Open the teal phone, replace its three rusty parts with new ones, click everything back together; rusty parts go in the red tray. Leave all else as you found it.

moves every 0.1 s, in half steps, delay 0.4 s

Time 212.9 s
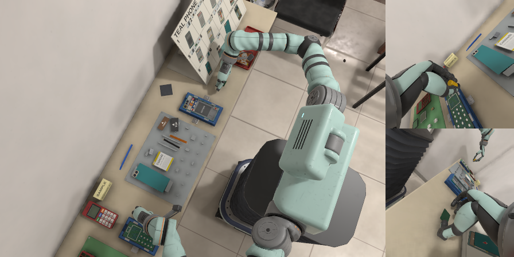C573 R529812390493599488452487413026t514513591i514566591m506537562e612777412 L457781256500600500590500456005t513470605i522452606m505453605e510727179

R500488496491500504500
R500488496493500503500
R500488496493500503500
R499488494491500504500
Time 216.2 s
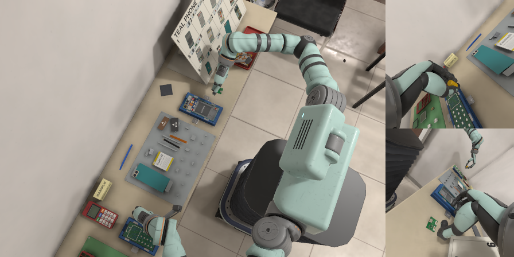C573 R524803381490598482453479414026t514513591i514566591m506537562e608777413 L457781256500600500590500456005t512469604i522452606m505453605e510727179

R507510501509494496500t500501500i500499499
R507510501509494496500t499500498i501492496m500500499
R507508501507496497500t499496500i500498500m499500500
R507508501507496497500t500502500
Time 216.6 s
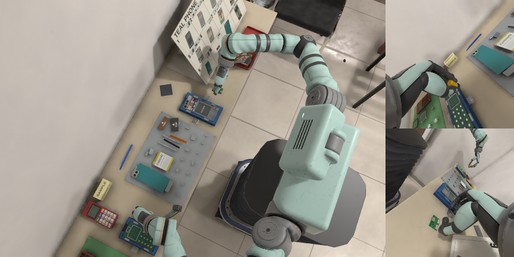C573 R524804381492599486454483413013t514521591i514557592m506537562e608776413 L457781256500600500590500456005t512469604i522452606m505453605e510727179

R507510501507494497500t501507498i501495498m500500499
R506510499507496497500t502518492i503485491m500500497
Rt501501500i500501500m500500501
Ri498507504
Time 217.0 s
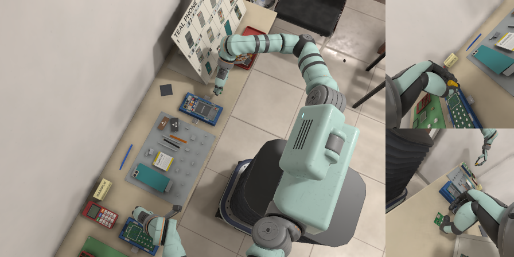C573 R526807381496600491457490410009t514523590i515551590m505537562e607776413 L457781256500600500590500456005t512469604i522452606m505453605e510727179

Ri498509505m500500502
hold
R503498501500498500500
R504504500
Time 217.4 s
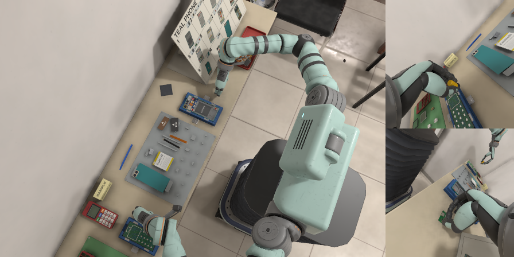C573 R527809382498600496459496409000t515533587i517544587m505537560e606775413 L457781256500600500590500456005t512469604i522452606m505453605e510727179

R504512500
R504512500
R503508501
R502504499
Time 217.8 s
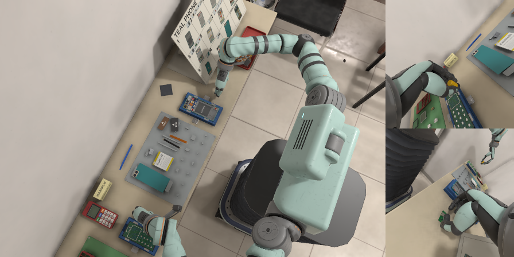C573 R527809382498600496460496408006t515526590i515553592m505537562e606775413 L457781256500600500590500456005t512469604i522452606m505453605e510727179

R502502499
R502500499
hold
hold
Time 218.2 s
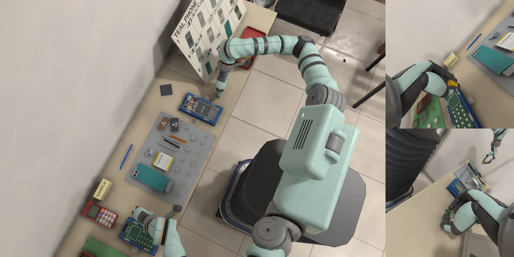C573 R527812382498600496460495408006t515526590i515553592m505537562e607777413 L457781256500600500590500456005t512469604i522452606m505453605e510727179

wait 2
Rt499504500i500496500
Rt500505500i501495500
Ri501495500
Ri500495500
Rt500499500i500495500
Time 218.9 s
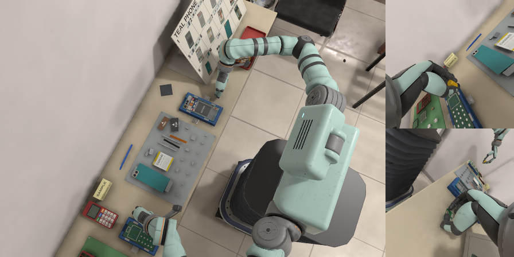C573 R527813382498600496460496408006t515526590i515553592m505537562e607777412 L457781256500600500590500456005t512469604i522452606m505453605e510727179

Ri500498499
Rt500501498m500500498
Rt500504498i500498498m500500497
hold
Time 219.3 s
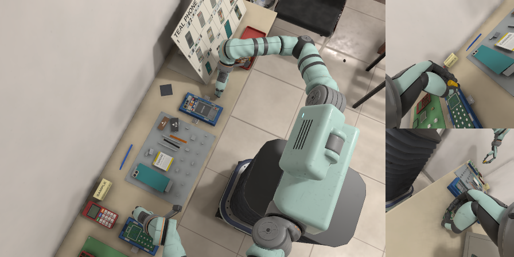C573 R527813382498600496460495408000t515530590i516548592m505536562e607777412 L457781256500600500590500456005t512469604i522452606m505453605e510727179

Rt500503500m500500497
hold
Rm500500498
R502494499
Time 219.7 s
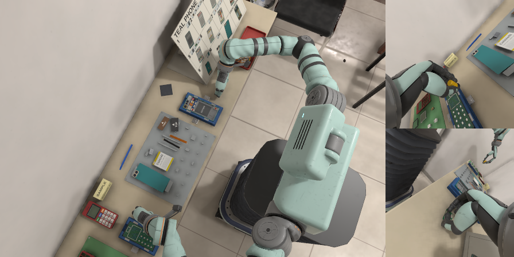C573 R527813382498600496460496408000t515529590i515547592m505537561e607777412 L457781256500600500590500456005t512469604i522452606m505453605e510727179

R502490499
R502484499
R502482499
hold
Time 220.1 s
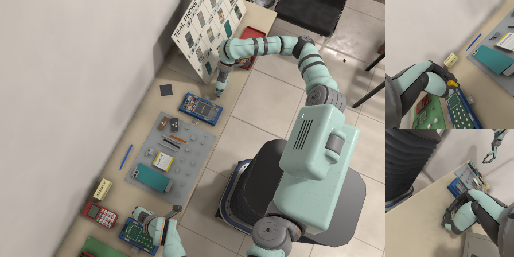C573 R527813382498600496460496408000t514530590i515547592m505537557e607777412 L457781256500600500590500456005t512469604i522452606m505453605e510727179

hold
hold
R498480492501502497500
R494464478501504497500
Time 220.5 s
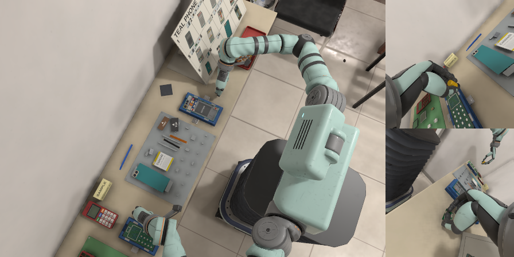C573 R527810382498600496460496408000t514530591i515547592m505537557e606775413 L457781256500600500590500456005t512469604i522452606m505453605e510727179

R490470460503506497500
R487482444502508495500
R483490435502508495500
R482496433502508495500
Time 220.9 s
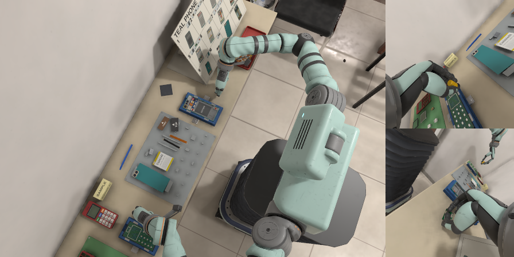C573 R527807381499600496459496409000t514530591i515547592m505537557e606774414 L457781256500600500590500456005t512469604i522452606m505453605e510727179

R482496433500508496500
R486498436500508496500e456516485
R491502451501506497500t501503498m500500499
R494504468
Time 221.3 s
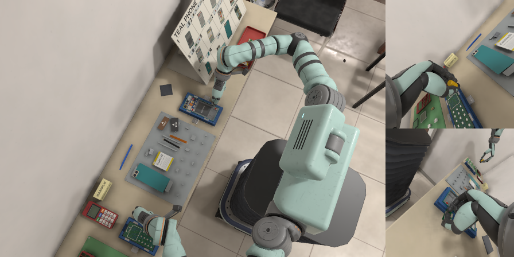C573 R523804369503600499454500411000t514530591i515547592m505537557e599773414 L457781256500600500590500456005t512469604i522452606m505453605e510727179

R499502483
hold
hold
hold
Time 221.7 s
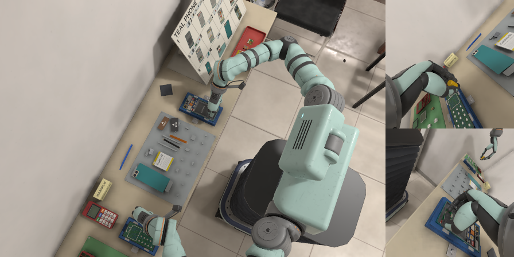C573 R520805356506600499450503414000t515530590i515547592m505537557e590775411 L457782256500600500590500456005t512469604i522452606m505453605e510727179

hold
R501502502496496500500
R501506502491492500500
R503506501493494499500
R502506499
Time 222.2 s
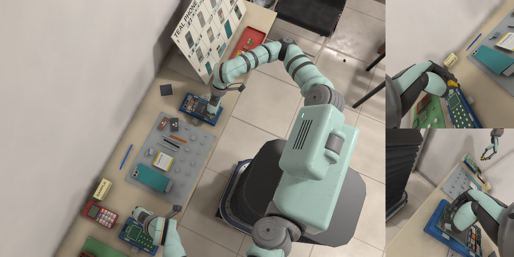C573 R519806355506600499450502414000t515530590i515547592m505537556e589776410 L457781256500600500590500456005t512469604i522452606m505453605e510727179

R502504499
R502502499
hold
R503498501
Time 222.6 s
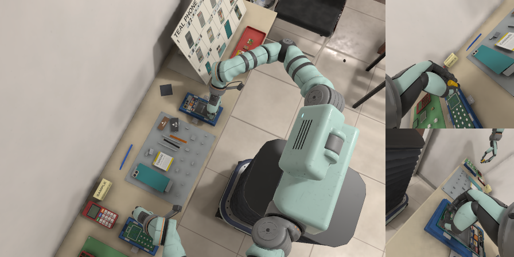C573 R519807355507600495453499412000t515530590i515547592m505537556e590778410 L457782256500600500590500456005t512469604i522452606m505453605e510727179

hold
hold
hold
hold
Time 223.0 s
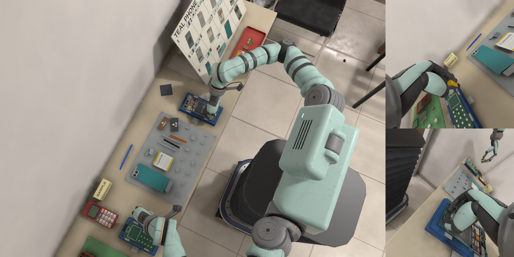C573 R519808355507600495453499412000t515530590i515547592m505537556e590779410 L457781256500600500590500456005t512469604i522452606m505453605e510727179

hold
R504498498t500502499i500499499
Rt499500500i500499500
Rt500499500i500501500
Rt501498500i500502500
Rt501497500i500503500
Rt500496500i499505500m500500502
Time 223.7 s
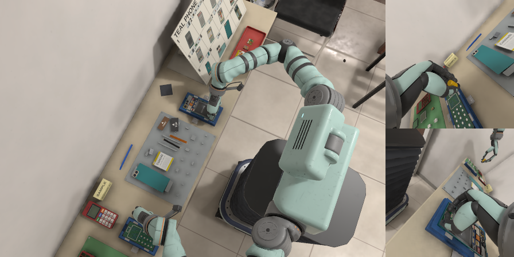C573 R519808355507600495453499412000t515530590i515547592m505537556e590779410 L457782256500600500590500456005t512469604i522452606m505453605e510727179

Rm500500503
Rt499499500m500500503
Rm500500503
Ri500501500
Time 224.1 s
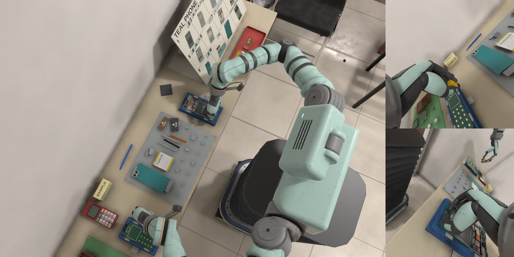C573 R520808355507600495453499412003t515528590i515549592m505537556e590779410 L457781256500600500590500456005t512469604i522452606m505453605e510727179

Rm500500502
hold
Rm500500501
Rm500500501
hold
R503494501502504499500t499494501i499506500
R504486500502512499500t499488501i499511500
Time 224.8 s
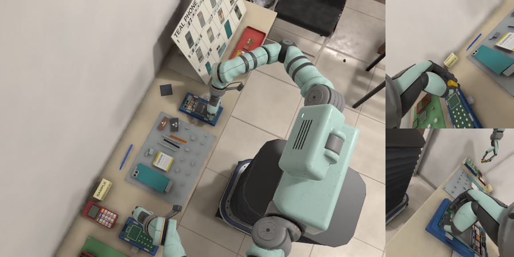C573 R520808355507600495453499412006t514526590i515554592m505536561e590779410 L457782256500600500590500456005t512469604i522452606m505453605e510727179

R506484499500520500500t498487501i498512499
R506490499503530501500
R506496499503536501500t499495500i499504500
R506496499502536499500t500498499
R504496498502536499500
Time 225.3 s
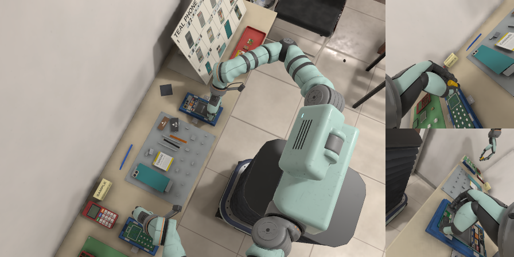C573 R520807355507600495448500415018t514518591i514561592m505536562e590778410 L457782256500600500590500456005t512469604i522452606m505453605e510727179

R504496498502536499500e507504501
R504496500502536499500
R506496499504536498500
R506496499504536498500
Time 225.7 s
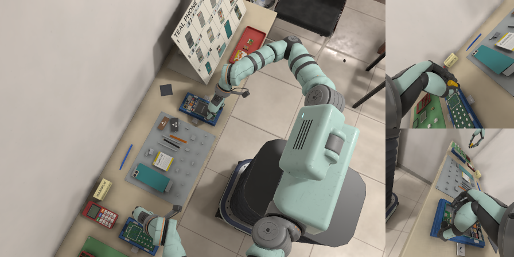C573 R521806355506600495427501432027t513512591i513567592m505536562e594776412 L457781256500600500590500456005t512469604i522452606m505453605e510727179

R505496497502536499500
R505498497502536499500
R505498497503536501500
R506498499503536501500
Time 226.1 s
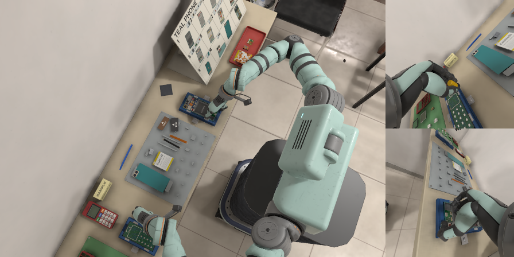C573 R521806355506600496411503455028t513512590i513567592m505536562e596776412 L457781256500600500590500456005t512469604i522452606m505453605e510727179

R506496499502536499500
R504496498502536499500e479506492
R504496498504536498500
R506498499504536498500
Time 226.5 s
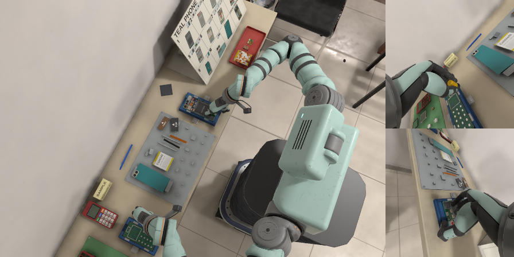C573 R522806354505600496402504481028t513512590i513567592m505536562e595775412 L457782256500600500590500456005t512469604i522452606m505453605e510727179

R504498500502538499500
R504498500502538499500
R504498498502536499500
R505500497502530499500
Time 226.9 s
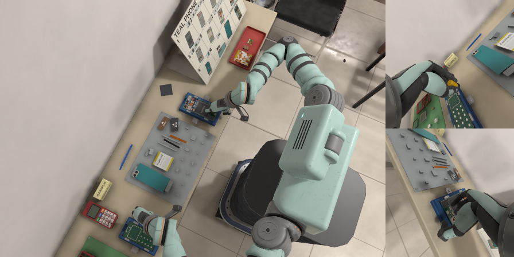C573 R523805354505600497401505509028t513512590i513567592m505536562e591775411 L457781256500600500590500456005t512469604i522452606m505453605e510727179

R506502499502522499500
R506502499502514499500
hold
hold
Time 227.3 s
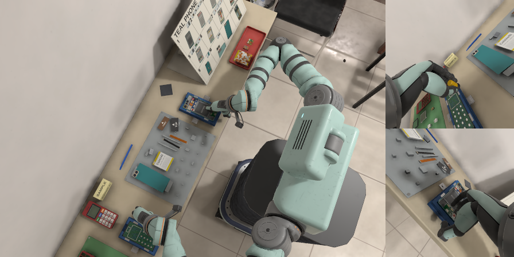C573 R523806354504600497407505536028t513512590i513567592m505536562e584774410 L457782256500600500590500456005t512469604i522452606m505453605e510727179

R502498499
hold
R503502501
R505508502498500501500
